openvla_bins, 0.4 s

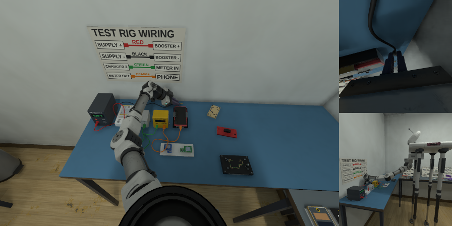R 49 -66 923, 72 32 61, -13 -81 58, 10. Base. Camera 665, 0 -68 -74

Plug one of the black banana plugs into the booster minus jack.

178 124 83 126 128 156 1 128 128 128
